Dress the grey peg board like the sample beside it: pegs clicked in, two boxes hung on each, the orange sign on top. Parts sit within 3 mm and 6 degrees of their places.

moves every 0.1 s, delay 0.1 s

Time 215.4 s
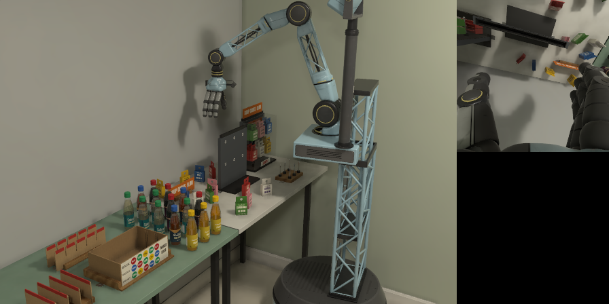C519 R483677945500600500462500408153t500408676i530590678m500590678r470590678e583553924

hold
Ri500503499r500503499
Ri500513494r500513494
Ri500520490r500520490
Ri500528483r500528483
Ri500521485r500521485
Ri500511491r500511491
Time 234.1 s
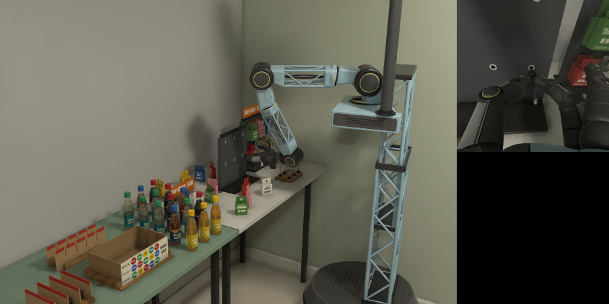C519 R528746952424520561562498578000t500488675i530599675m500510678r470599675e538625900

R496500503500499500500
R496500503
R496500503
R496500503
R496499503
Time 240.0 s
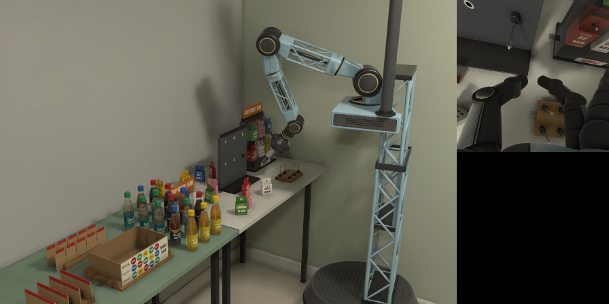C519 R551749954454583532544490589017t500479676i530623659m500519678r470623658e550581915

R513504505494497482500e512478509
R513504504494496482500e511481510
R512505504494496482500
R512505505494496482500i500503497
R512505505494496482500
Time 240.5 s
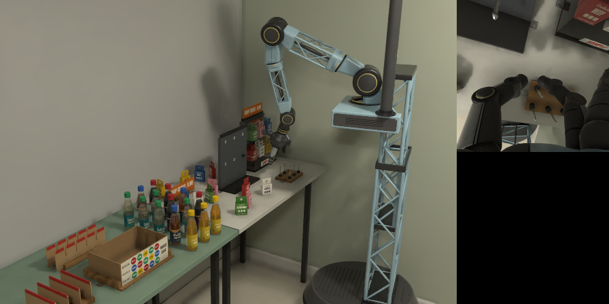C519 R560752956481596520534488593017t500479676i530623659m500519678r470623658e556572922

R512505503494497482500
R512506503494497483500
R511506504495496483500
R510509504495496485500
R508514503496497487500
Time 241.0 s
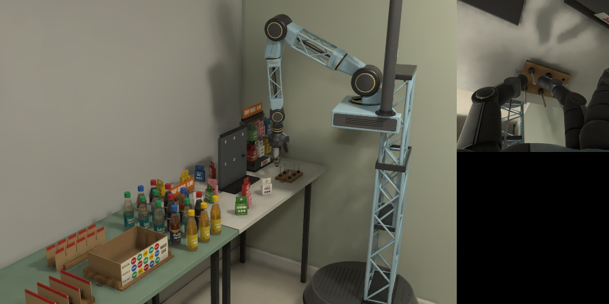C519 R567754959510599510523488596017t500479676i530622659m500519678r470623658e561572936

R505521501497499492500
R502526500498500496500
R501525500
R501520500
R500513500
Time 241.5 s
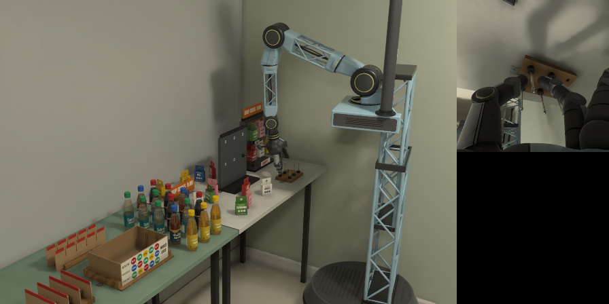C519 R569766959521598506521489597017t500479676i530622659m500519678r470623658e557584941

R500507500
hold
R500501500
hold
hold
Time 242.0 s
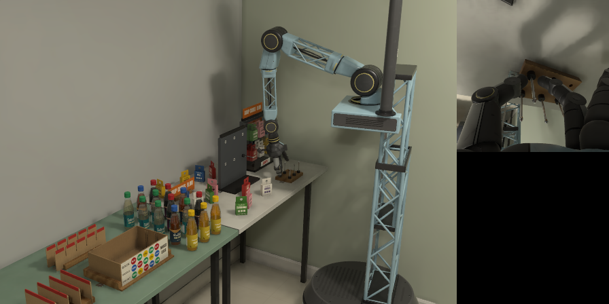C519 R569769959521598506521489597017t500479676i530622659m500519678r470623658e557586941

Rt500501500i500502498m500498500
R500500499t500505500m500495500
Rm500495500
Ri500503497m500495500
Rt500505500m500495500
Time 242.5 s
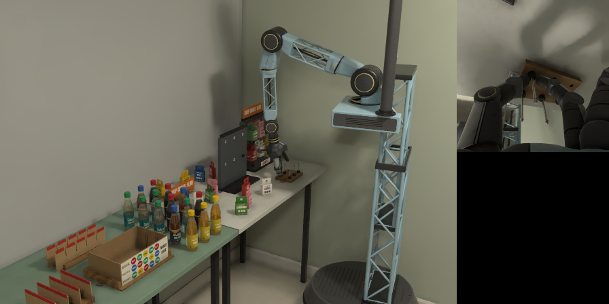C519 R569769959520598506521489597009t500482676i530621660m500515678r470623658e556586941

Rm500495500
Rt500504500m500494500
Rt500505500m500499500
Rt500502499m500495498r500501499
Rt500506497i500501499m500489494r500499501
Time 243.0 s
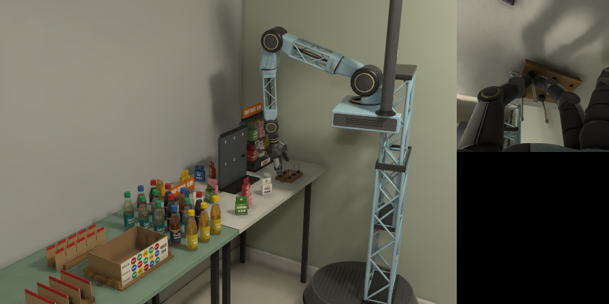C519 R569769959520598506521489597002t500486676i530621660m500512679r470623659e556586941

Rt500509495i500497503m500482491r500495504
Rt500510495i500493505m500482491r500491507
Ri500492506m500483492r500491507
R500496500t500510496i500492506r500492506
R500492500i500492505r500492505
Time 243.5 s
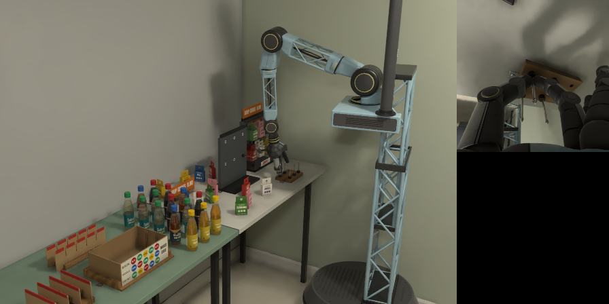C519 R569768959520598506521489597000t500487675i530612667m500510678r470613667e556586941

R498485499501500501500i500494504r500492505
R496479498501501504500r500493504
R492479494502502508500i500495503r500493504
R489483492504503512500i500496502r500494503
R486489489505503515500r500495503
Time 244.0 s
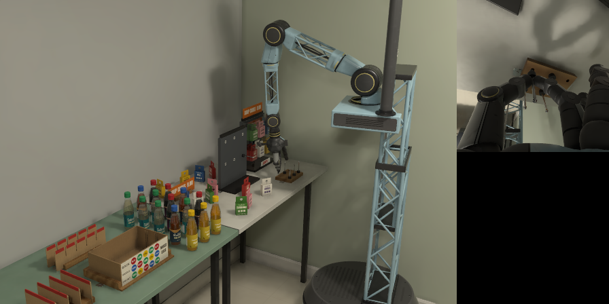C519 R567760957512599509523489597000t500487675i530604672m500510678r470603673e558578937

R484492488505504517500i500498501r500496502e489496463
R483493488505504518500i500497502r500496502
R483494488505504518500
R483494488506504518500
R483494488506504518500i500500499r500498500
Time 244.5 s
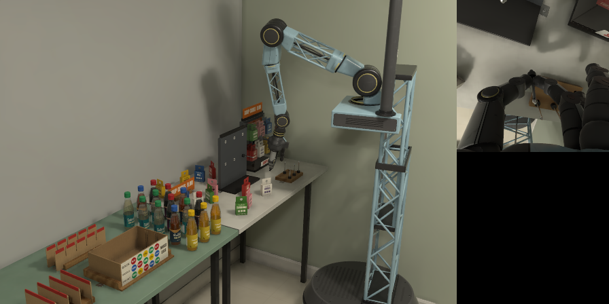C519 R557756951482597518534489593000t500487675i530600675m500510678r470597676e553576919

R483494488507504518500
R483495488507504518500i500500499r500498500e485522463
R483495488508504518500i500496502e485526463
R483495488508504518500e487527467
R483496488508504518500e488529469
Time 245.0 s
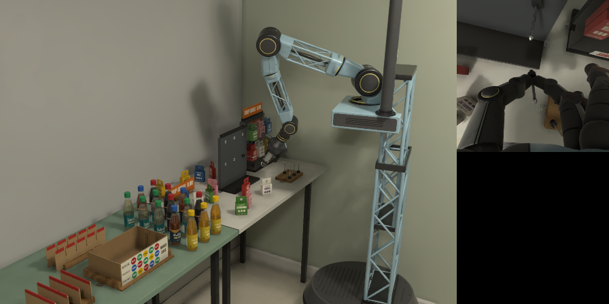C519 R546752944452582533545490589000t500487675i530597675m500510678r470594676e545587898

R483496488508504518500e489531470
R482496487508504518500e490532470
R482496487508504517500e492533470
R482496488509504517500
R482497487510505517500
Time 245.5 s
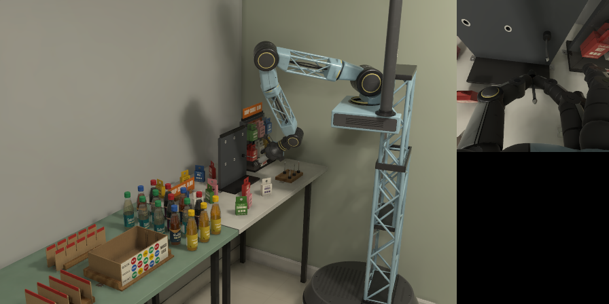C519 R536748938434558547553493584000t500487675i530596676m500510678r470594676e541602883

R482497487510505517500
R482497487509504517500
R481497488509504517500
R481498490509504516500
R480500495507503512500e500525487
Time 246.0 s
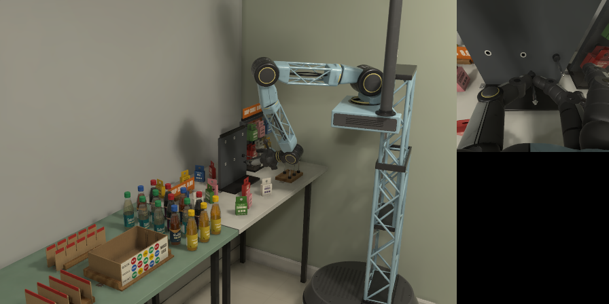C519 R525745932425528560561496579000t500487675i530596676m500509678r470594676e540618871

R480502501505502509500e500519492
R484502505t500508496i500499500m500486494
R489503505t500507497m500488495
R494501504500500501500t500504499i500499500m500493498
Ri500501499r500502500
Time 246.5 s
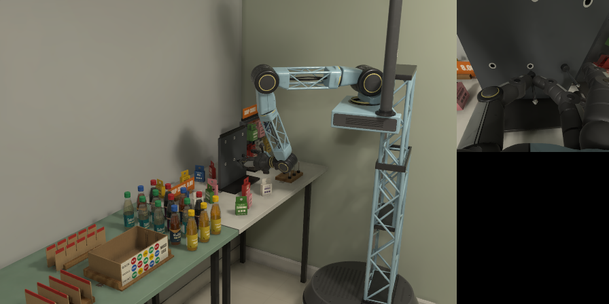C519 R518746934424519562563498577000t500487675i530594676m500510678r470594676e539623870

Ri500503499r500503499
Rr500503499
hold
R498500501500500501500
R497500502501500502500
R496500503502500502500i500501499r500501499
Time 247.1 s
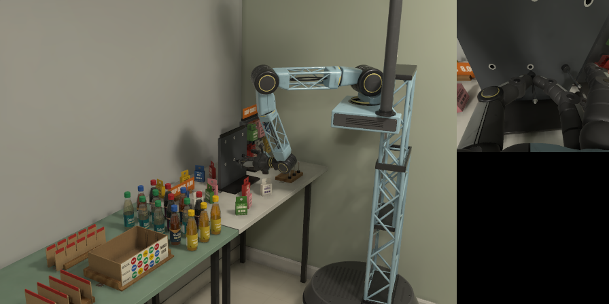C519 R517746934424517563563499577000t500486676i530597675m500510678r470597675e539624871

R496500502502500502500
R496500502501500503500
R497500503501500503500
R496500503
R496500503
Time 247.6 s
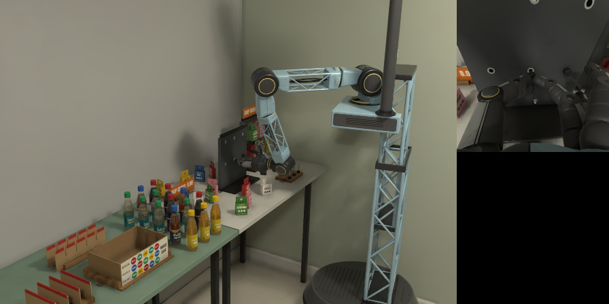C519 R515746936423512563563499577000t500486676i530598674m500510678r470598674e539627871

R496500503
R496500503
R495500503t500505498m500492497
R494499504t500506497i500498501m500490495r500499501
R494499504t500507497m500488495r500498501
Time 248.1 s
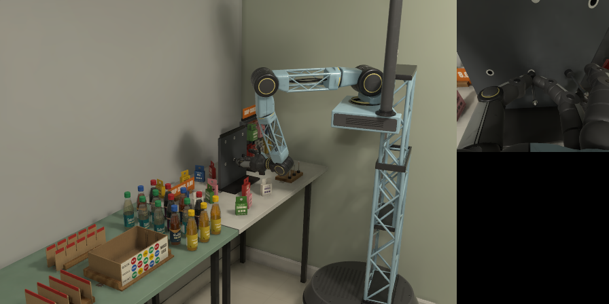C519 R513746937423512563563499577000t500487675i530598675m500510678r470598674e539627872

R495500504t500508496i500497501m500487494r500497502
R494500504t500509496i500498501m500485493
R493500504m500483493
R493500505i500499501
R492500505m500483493r500499500
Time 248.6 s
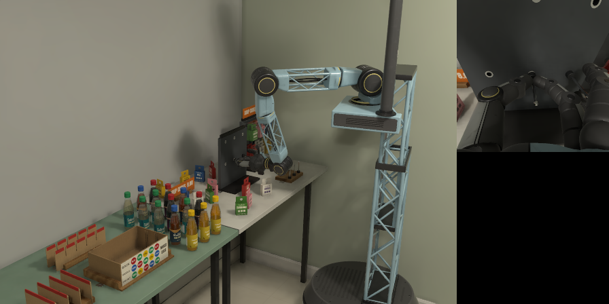C519 R512746937423513563563499577000t500488675i530595676m500510678r470595676e539627872

R491500506
R492500505
R491500506500499500500
R490500506
R489501507
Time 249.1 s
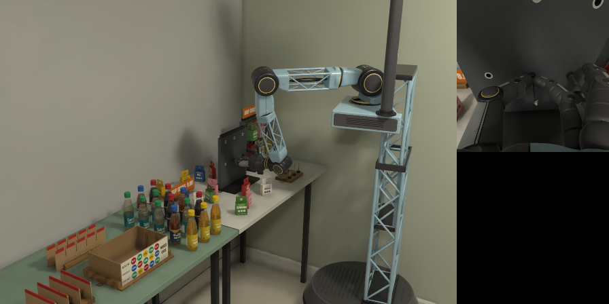C519 R512746938423513563563499578000t500488674i530595676m500510677r470594676e539626873

R499501501500500500500
hold
hold
hold
hold
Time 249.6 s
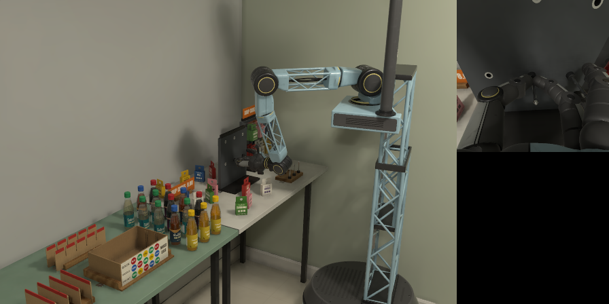C519 R512746938423513563563499577000t500488675i530595676m500510678r470594676e539626873

hold
R500500500
R501499499500501500500
R501499499
R500499500t500506498m500488495
R496500503t500503499m500492497
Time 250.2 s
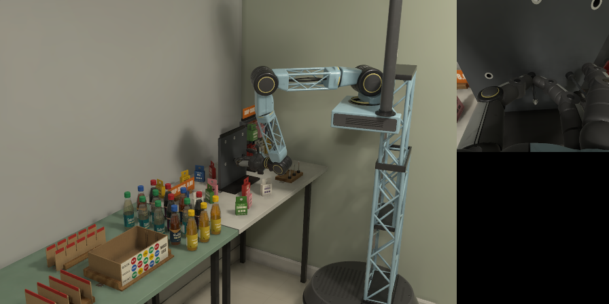C519 R512745938424513564564499577000t500487675i530595676m500510678r470594676e539626873

R492500505i500501499r500501500
R492500505t500505498m500491496
Rm500488496
R495500503t500506498m500487495
R497500502t500507497i500499500m500485494r500499500
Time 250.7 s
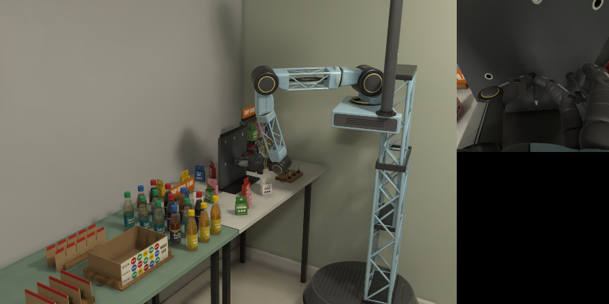C519 R511745938424513564564499577000t500488674i530595676m500510677r470595676e539625873

R497500502t500508497m500483493
R497500502t500509497m500482493
hold
R497500502
Rt500507497m500487494
R497500502t500502499m500495498
R498500502t500499500m500501500
hold
R499499501t500499500m500501500
R504498498t500498500
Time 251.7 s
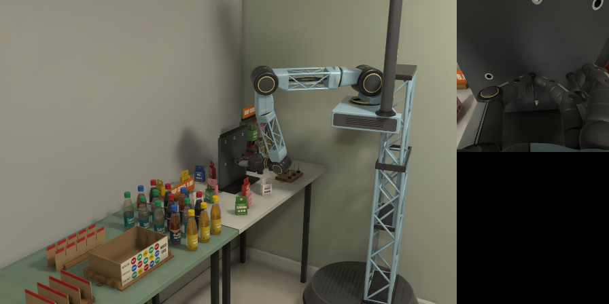C519 R511745938424513563564499577002t500487675i530594676m500512678r470594676e539625873

R510496495t500496500i500504498m500503500r500504498
R520493490500500499500t500492501i500512494m500507500r500513494
R527492489498500497500i500516491r500517491e502492492
R528493495496500494500i500520488r500516490e501482496
R526495503494500490500r500516489
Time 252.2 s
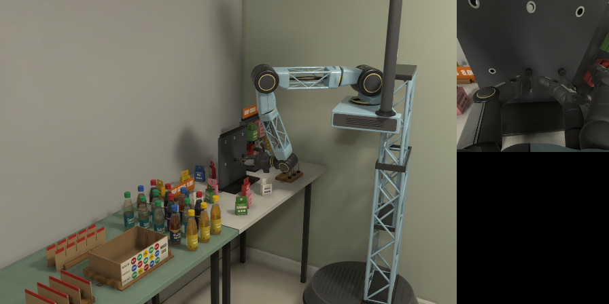C519 R522742934424518563564498577016t500479676i530610667m500519678r470610668e539621871

R524497511492500487500i500510493r500513490
R523499516490500485500i500508494r500509493
R523499517489500484500r500503497
R522500516489500484500i500504496r500504496
R522500516490500484500e507461527
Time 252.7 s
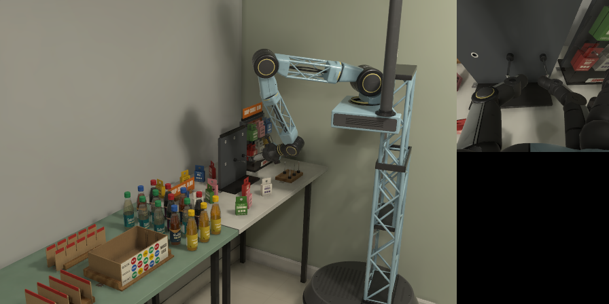C519 R535742941433548557563495578018t500479676i530623658m500519678r470621660e541603883

R522500517490500484500i500501499r500505496e509461529
R522499517489500484500r500503497e511458531
R522499517489500483500i500501500r500503497e514458533
R521501516489500483500
R521502516490500484500
